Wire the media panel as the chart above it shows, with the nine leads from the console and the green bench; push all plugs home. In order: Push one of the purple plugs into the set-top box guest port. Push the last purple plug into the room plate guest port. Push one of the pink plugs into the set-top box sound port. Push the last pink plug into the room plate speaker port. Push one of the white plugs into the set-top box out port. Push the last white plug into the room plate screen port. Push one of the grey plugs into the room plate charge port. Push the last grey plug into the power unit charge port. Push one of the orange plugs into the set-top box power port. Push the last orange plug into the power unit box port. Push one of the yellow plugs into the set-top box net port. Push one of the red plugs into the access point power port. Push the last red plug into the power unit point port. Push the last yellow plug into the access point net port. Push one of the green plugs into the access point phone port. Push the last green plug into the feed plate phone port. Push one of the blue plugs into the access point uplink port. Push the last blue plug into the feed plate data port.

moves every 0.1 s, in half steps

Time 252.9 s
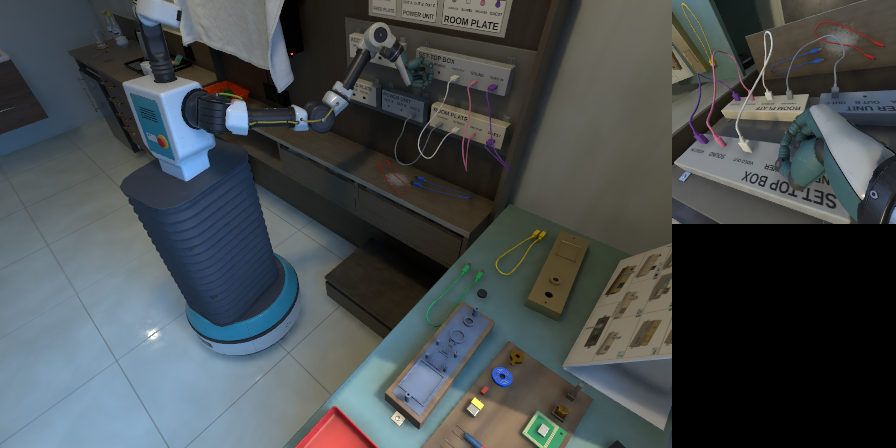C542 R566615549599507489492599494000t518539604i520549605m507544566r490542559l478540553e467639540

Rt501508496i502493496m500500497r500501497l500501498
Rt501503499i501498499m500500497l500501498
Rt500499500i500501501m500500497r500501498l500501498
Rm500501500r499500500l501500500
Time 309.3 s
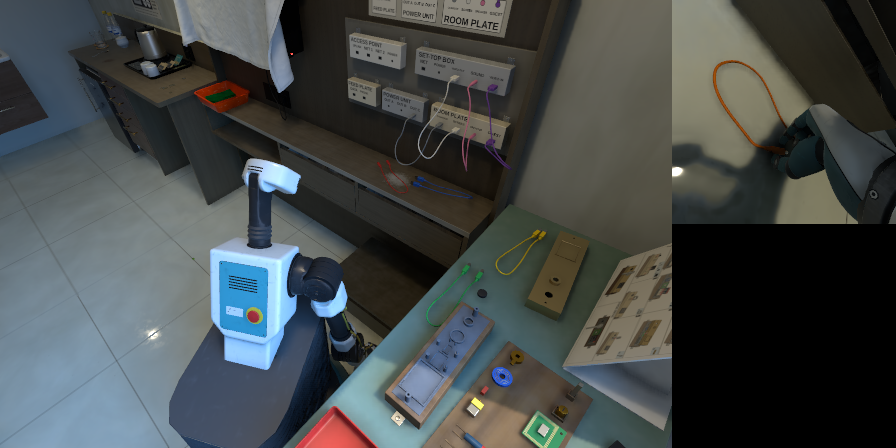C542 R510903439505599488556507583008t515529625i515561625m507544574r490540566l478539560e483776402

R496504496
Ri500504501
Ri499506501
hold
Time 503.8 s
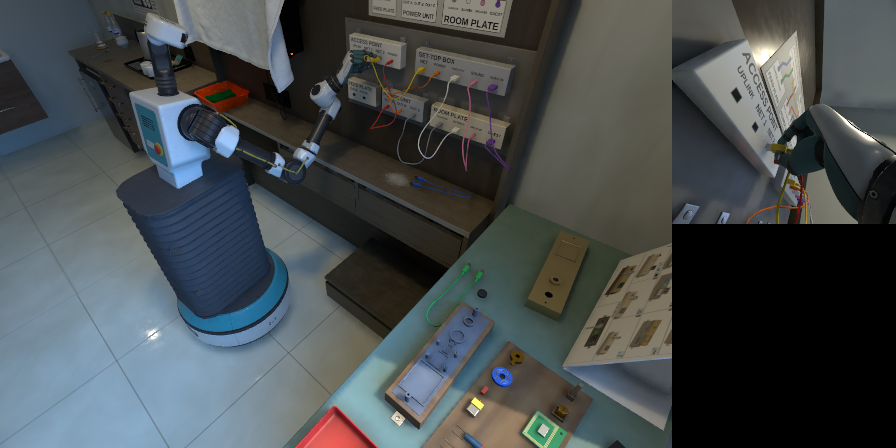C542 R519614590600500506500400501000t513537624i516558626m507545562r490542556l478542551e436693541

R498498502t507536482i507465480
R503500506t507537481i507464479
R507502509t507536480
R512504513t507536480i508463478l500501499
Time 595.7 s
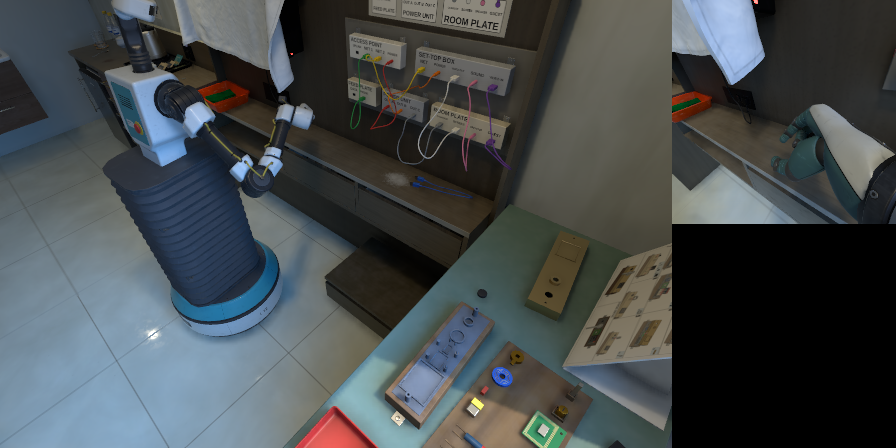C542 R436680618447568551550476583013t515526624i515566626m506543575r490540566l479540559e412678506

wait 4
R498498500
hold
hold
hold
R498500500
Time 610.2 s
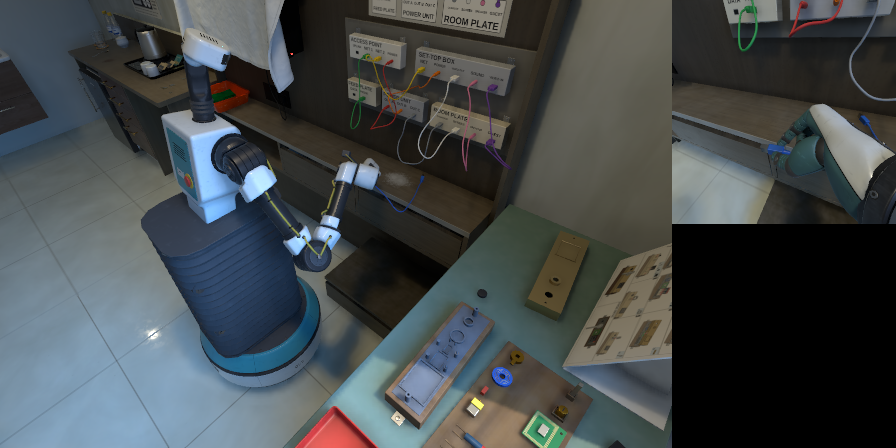C542 R497702544458575552564484575002t517533624i516556626m506545564r490543557l478541552e460701438

B487555510
B488550509
B490542507
B492532505
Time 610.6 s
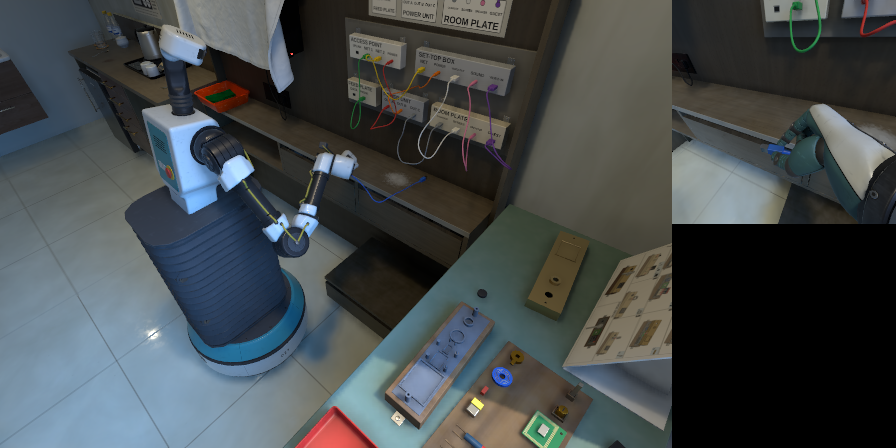C542 R480702558457575551562484577002t517533624i516556626m506545564r490543557l478541552e443701452

B495522504
B497511502
B500506501
B502511502
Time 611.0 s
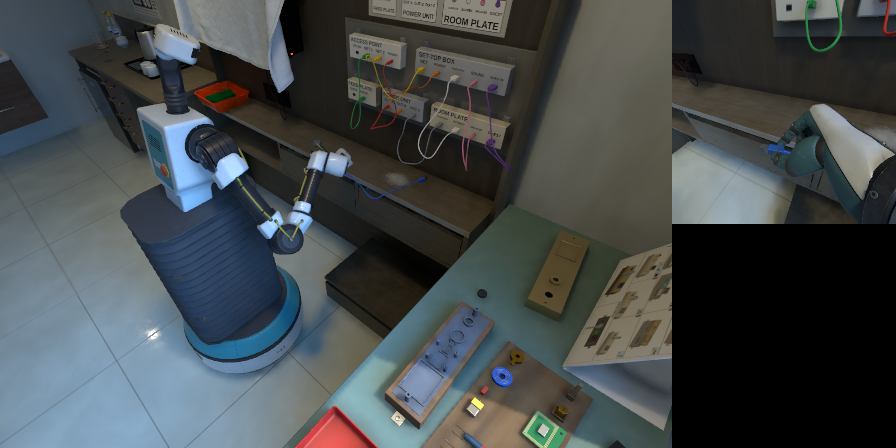C542 R475703562456574551561484577002t517533624i516556626m506545564r490543557l478541552e438701457

B503522503
B505533505
B506543506
B507550507
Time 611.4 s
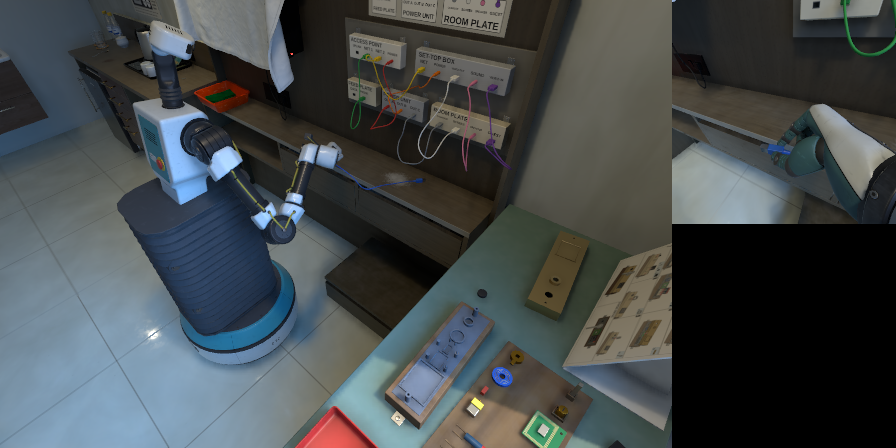C542 R463702577455575550560484578002t517533624i516556626m506545564r490543557l478541552e430702470

B508556508
B509561509
B509564510
B509566510
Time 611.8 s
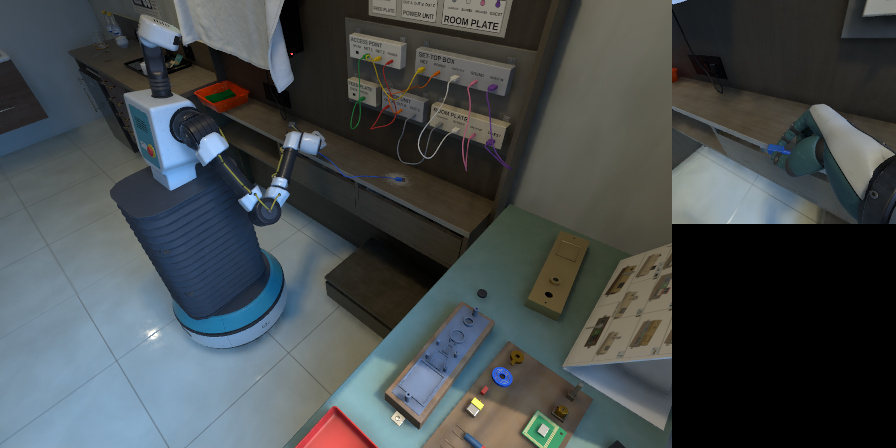C542 R445702602454575548558484580002t517533624i516556626m506545564r490543557l478541552e415701493

B509566510
B509564509
B509559508
B508554508
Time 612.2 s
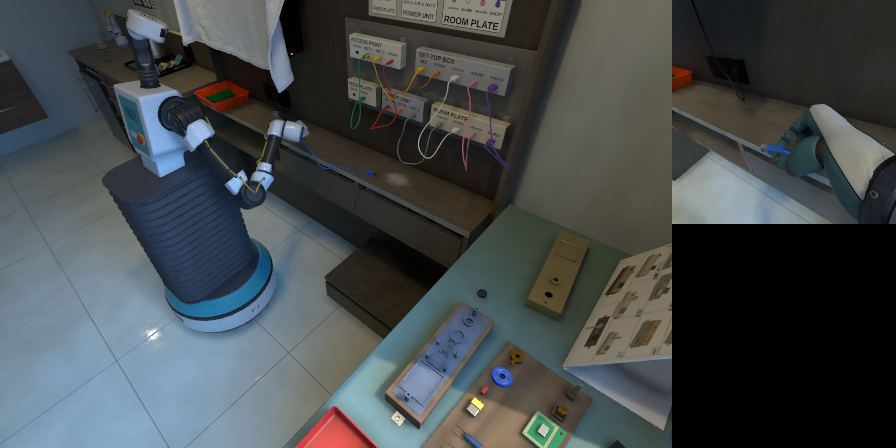C542 R428702624453575547556484581002t517533624i516556626m506545564r490543557l478541552e399701516

B507546507
B505538506
B504528504
B503518502
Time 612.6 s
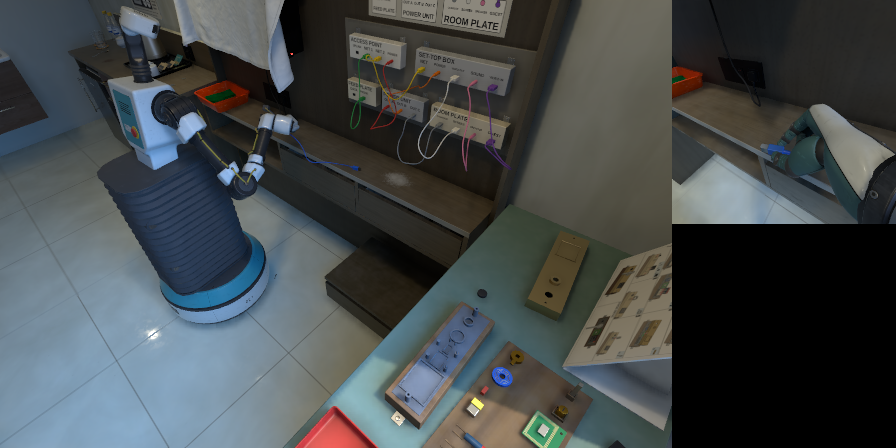C542 R415702640452575546554484582002t517533624i516556626m506545564r490543557l478541552e389700530

hold
hold
hold
hold
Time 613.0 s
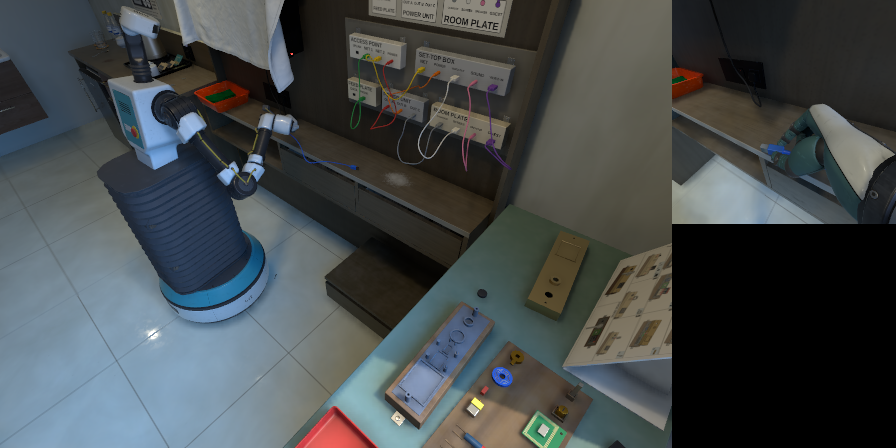C542 R416703640452574546555484582002t517533624i516556626m506545564r490543557l478541552e388700532

hold
hold
hold
hold
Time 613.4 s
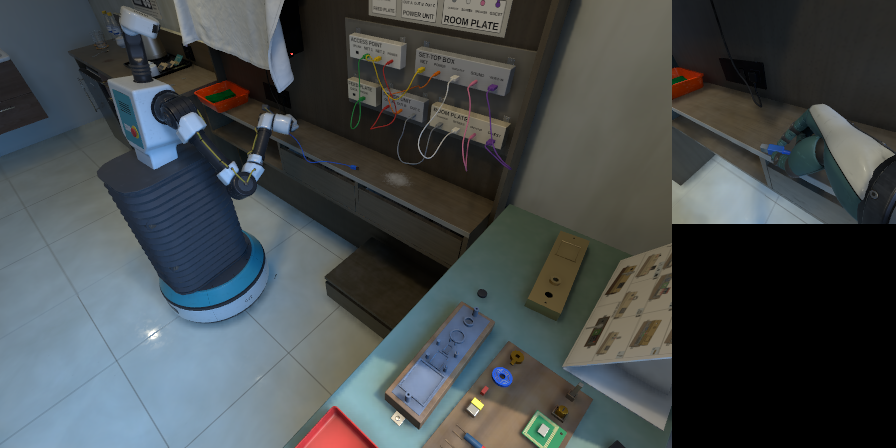C542 R415702640452574546555484582002t517533624i516556626m506545564r490543557l478541552e388701533

R524480499503512492500
R552460500506524481500
R574438500509534477500
R584424498511542477500t501509498i501491497
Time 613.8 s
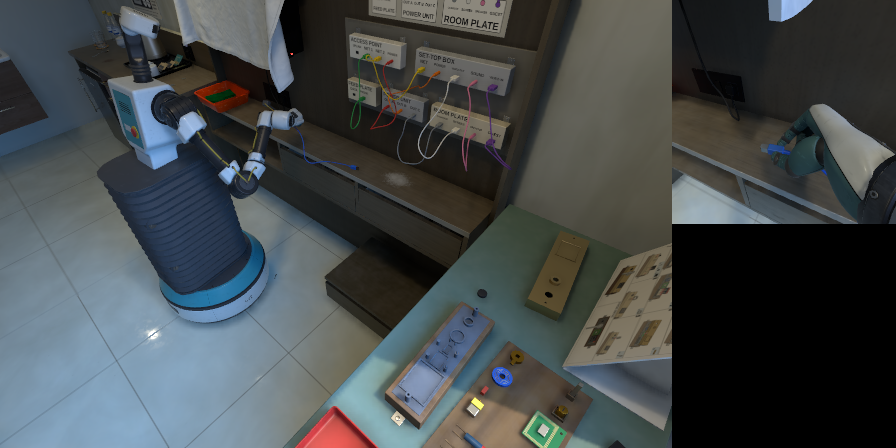C542 R428694641470577557566473571002t517533624i516556626m506545564r490543557l478541552e390699532

R586412494516548480500t502511497i502489496m500500499
R583404490519552486500t502513496i502488495r500500499
R579402485521552490500t501514496i502486495l500501499
R576400479523552491500t500516495i502486495
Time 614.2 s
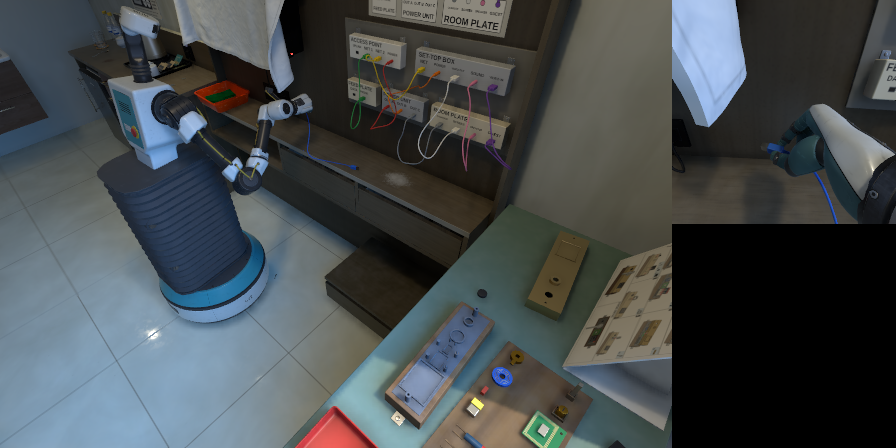C542 R446675639500570572582459540001t519533625i516555626m506545563r490543556l478542551e393698535

R575402471525552491500t500516494i503485494
R573404468525550487500
R570404462524548483500
R567402456522546477500
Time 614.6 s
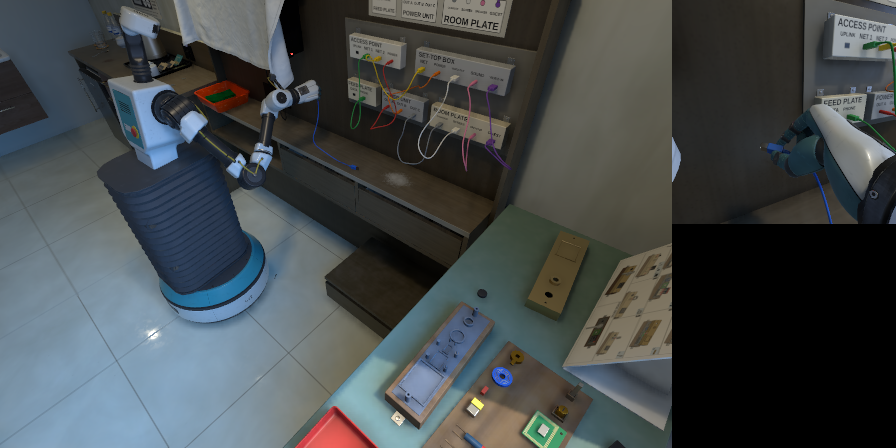C542 R463655632532555577585448503001t519534624i517555626m506545563r490543556l478542551e397697541

R561400451519544470500
R554398447516542464500
R544400447509540459500
R536398448503538453500
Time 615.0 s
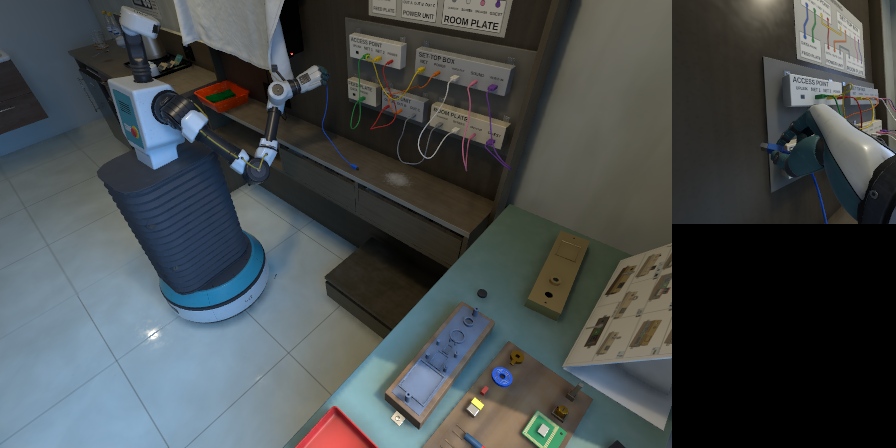C542 R475634621564536568566429476001t519534624i517555626m506545563r490543556l478542551e401694545

R527398453496536450500
R519402458490534447500
R510410467484532447500
R503418475478530448500
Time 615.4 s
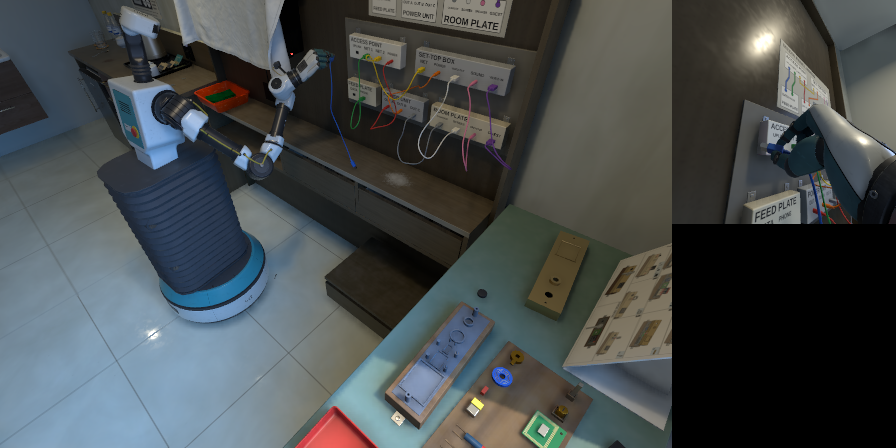C542 R480615612587513548530409472001t519534624i517555626m506545563r490543556l478542551e405690547

R498426486474528451500
R497438492471528455500
R507458493472530465500
R519480492477532474500
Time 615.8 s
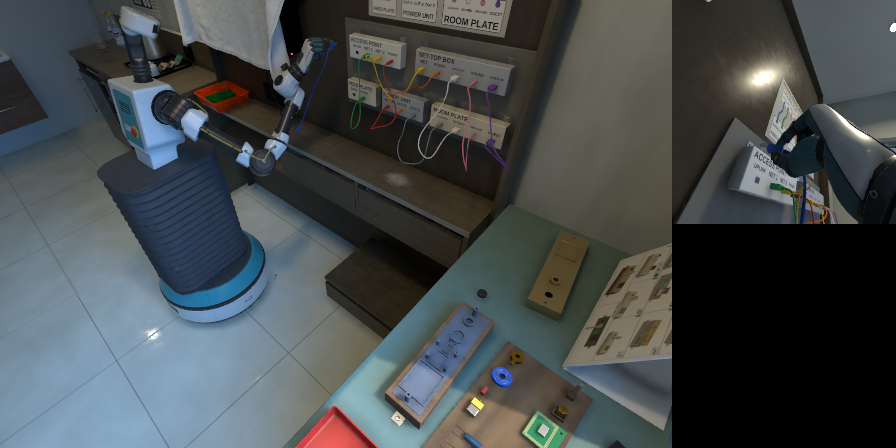C542 R482604609596495527498401488001t519534624i517555626m506545563r490543556l478542551e409686547

R535502486486532483500t500513496i501486495
R546520483493534493500t499508498i500491497m500500499r500501499
R551530486498530498500t499507498i500493497r500501500
R545532491500526500500m500500501r500500501l500499501
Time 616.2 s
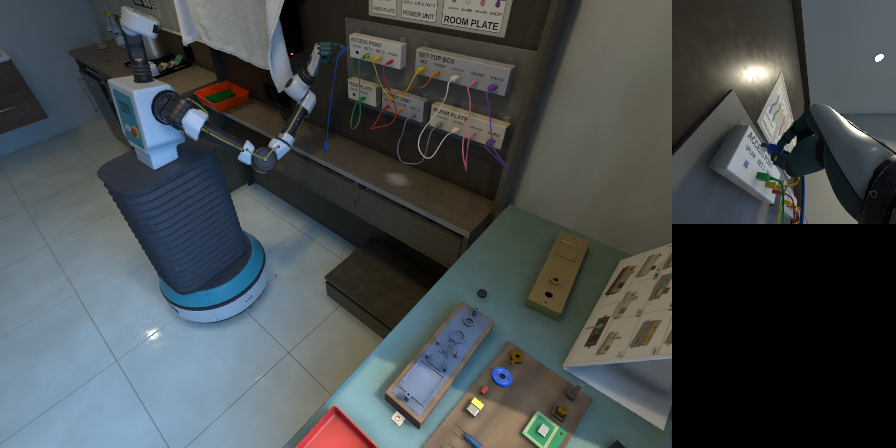C542 R492609605599491506491401495002t518533624i516555626m506545563r490543556l478542551e409685551

R534528496500518500500i501493498
R524522499500512500500
R512512501500506500500
R502502502
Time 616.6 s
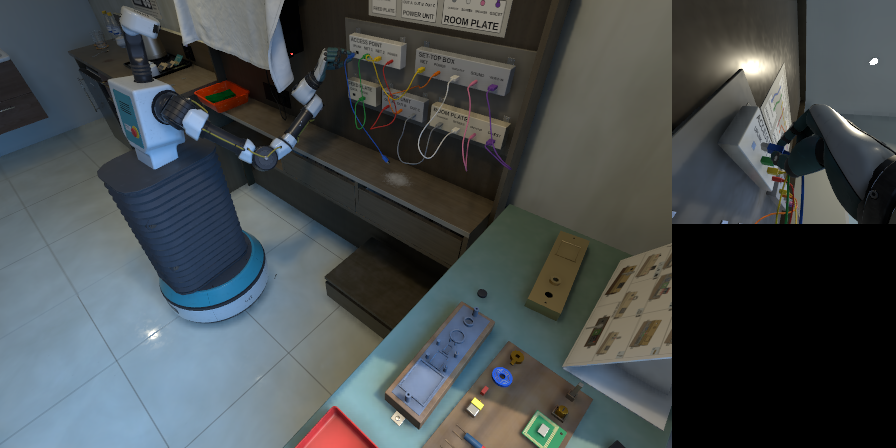C542 R497614605600491498491401495002t518533624i516556626m506545564r490543557l478541552e409686555

hold
hold
hold
hold
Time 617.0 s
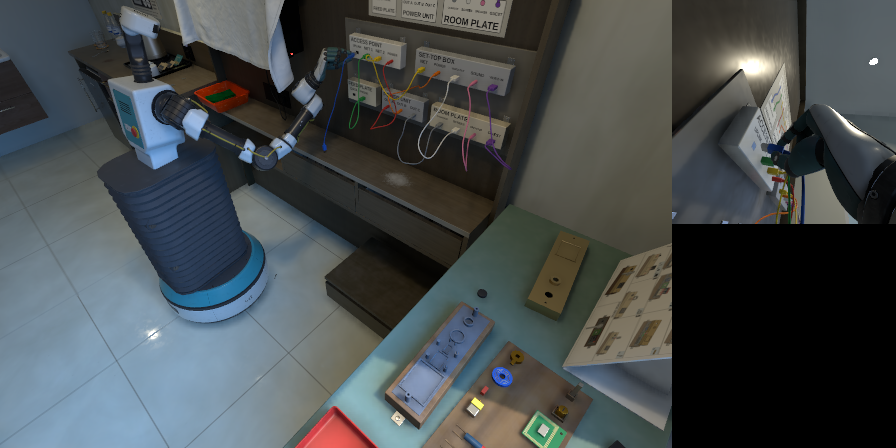C542 R497613605600491498491401495002t518533624i516556626m506545564r490543557l478541552e409686555

hold
R496494498
hold
hold
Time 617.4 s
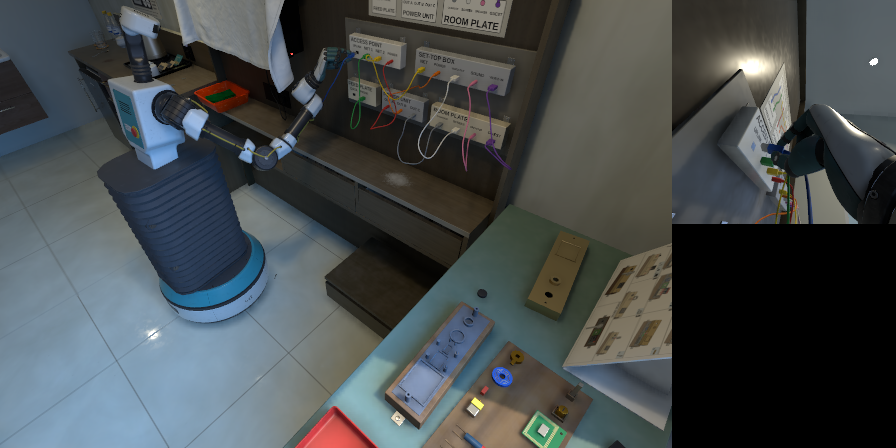C542 R497613605600491498491401495002t518533624i516556626m506545564r490543557l478541552e409686555

hold
hold
hold
hold
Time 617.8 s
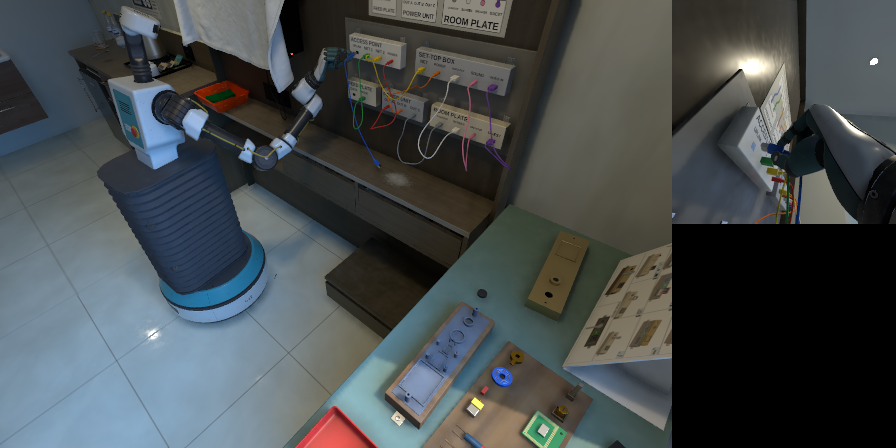C542 R497613605600491498491401495002t518533624i516556626m506545564r490543557l478541552e409686555

hold
hold
hold
hold
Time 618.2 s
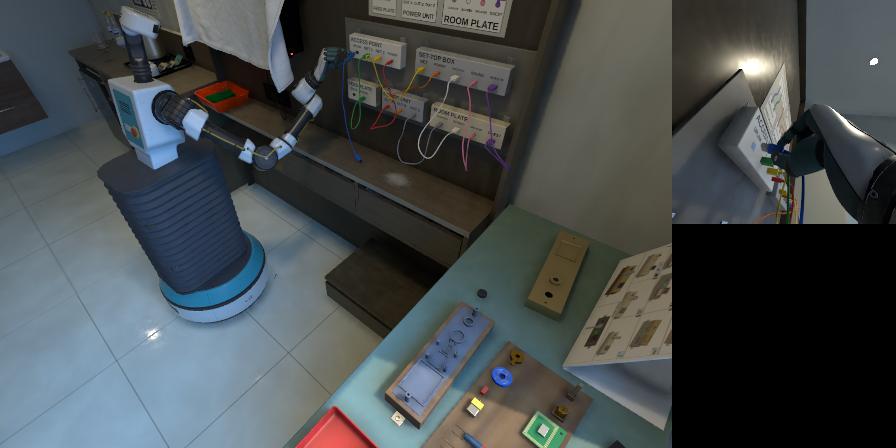C542 R497613605600491498491401495002t518533624i516556626m506545564r490543557l478541552e409686555

hold
hold
hold
hold
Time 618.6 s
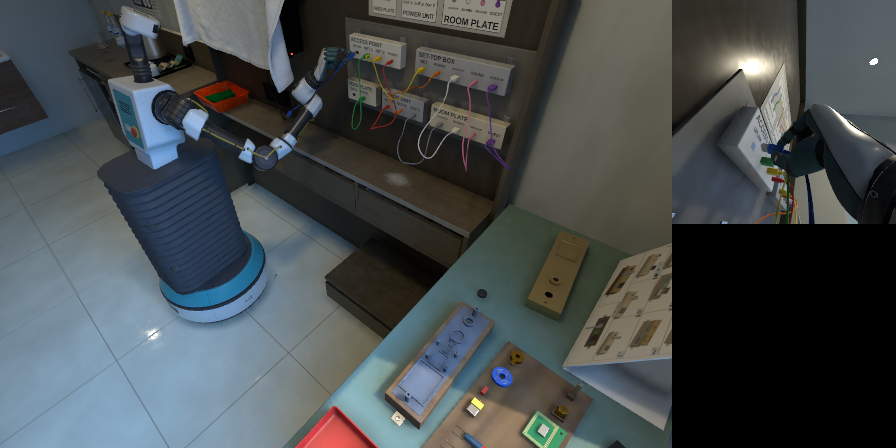C542 R497613605600491498491401495002t518533624i516556626m506545564r490543557l478541552e409686555

hold
hold
hold
hold
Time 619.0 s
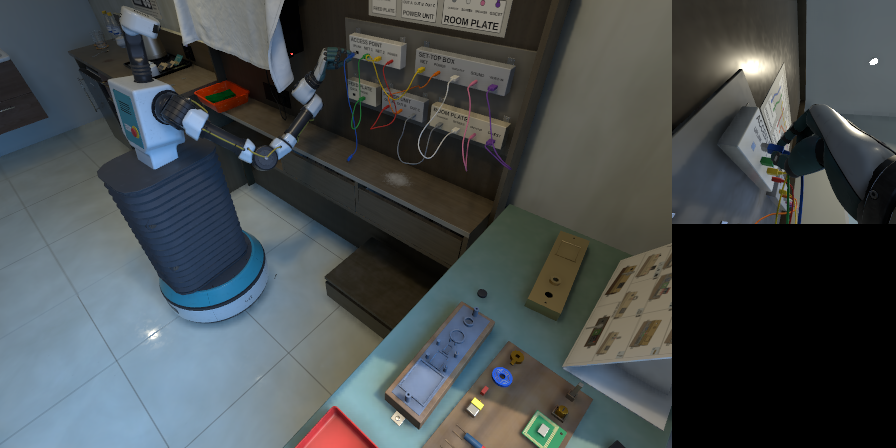C542 R497613605600491498491401495002t518533624i516556626m506545564r490543557l478541552e409686555

Rt498507498i501492497l501500500
hold
hold
hold
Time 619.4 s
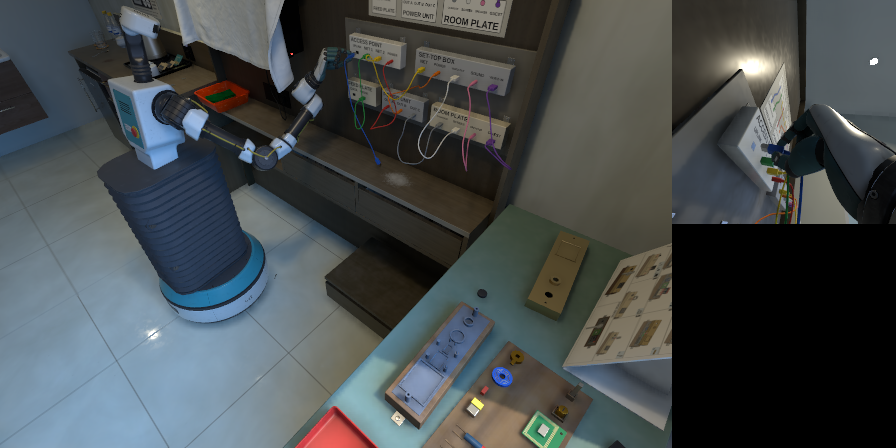C542 R497613605600491498491401495002t517533624i516555626m506545564r490543557l478541552e409686555

hold
hold
hold
hold
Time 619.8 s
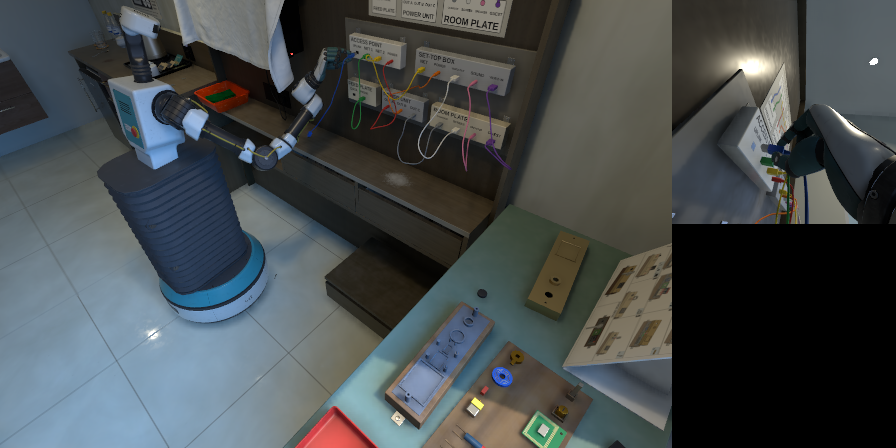C542 R497613605600491498491401495002t517533624i516555626m506545564r490543557l478541552e409686555

hold
hold
Rt500508498
hold
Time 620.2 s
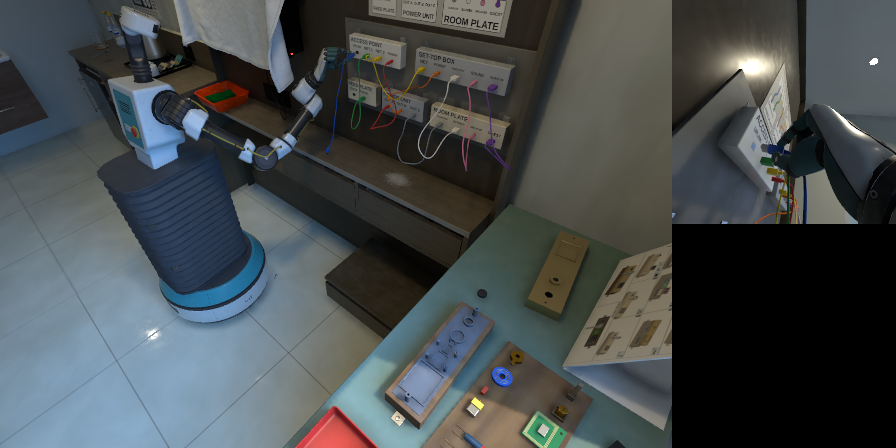C542 R497613605600491498491401495002t517533624i516555626m506545564r490543557l478541552e409686555

hold
hold
hold
hold
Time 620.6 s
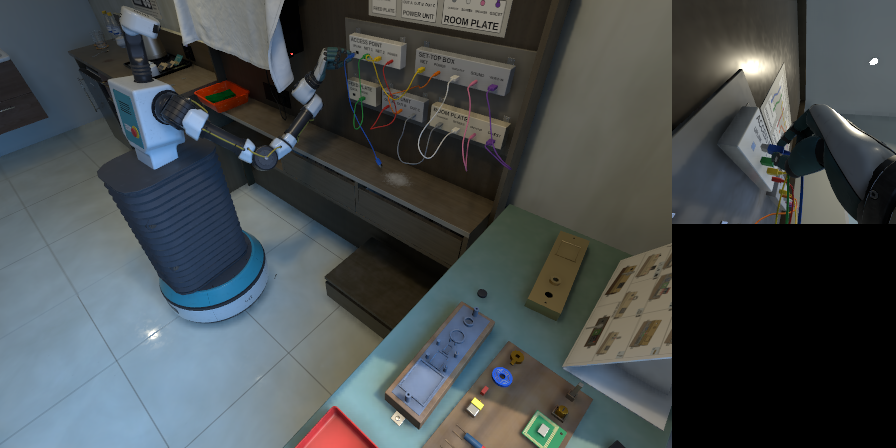C542 R497613605600491498491401495002t517532624i516555626m506545564r490543557l478541552e409686555

hold
hold
hold
hold
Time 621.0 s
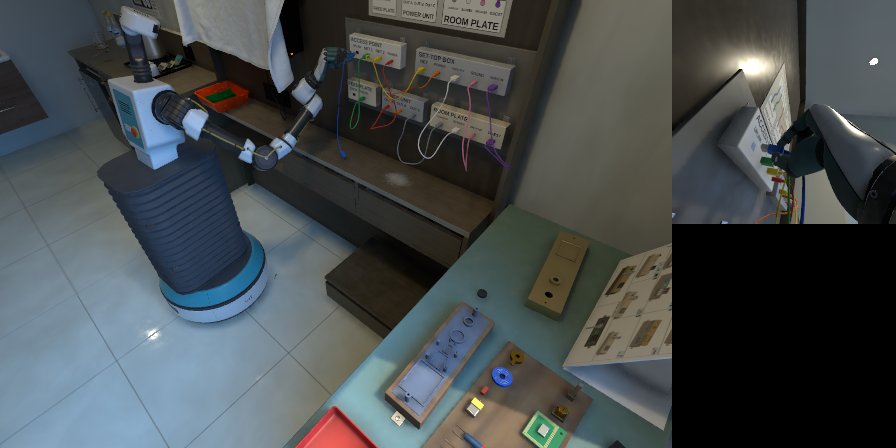C542 R497613605600491498491401495002t517532624i516555626m506545564r490543557l478541552e409686555

Rt501508498
hold
hold
hold
